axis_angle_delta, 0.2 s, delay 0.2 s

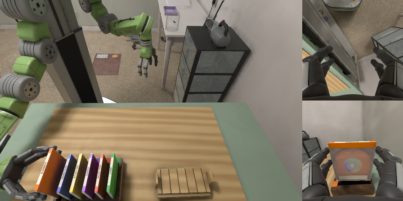R 439 -549 159, 86 50 0, 50 -86 -5, 112, tips 18 -64 148, 18 63 147, -18 63 147, -18 -64 147. L 423 119 102, 10 1 -99, 0 100 1, 100, tips 18 59 147, 18 -58 147, -18 -59 147, -18 59 147. Base. Camera 770 -545 662, -29 60 -75, 88 47 4

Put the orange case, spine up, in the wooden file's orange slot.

right position: 0.1 -0.1 -0.7; rotation: 0.63 0.77 -0.09 0.7; gripper: 9.7; thumb: 0.0 1.1 0.2; index: 0.0 -1.6 0.2; middle: 0.0 -1.7 0.2; ring: 0.0 1.9 0.3
left position: 0.0 -0.1 0.0; gripper: 10.1; thumb: 0.0 0.0 0.0; index: 0.0 0.0 0.0; middle: 0.0 0.0 0.0; ring: 0.0 0.0 0.0
base: 0.0 0.0 0.0
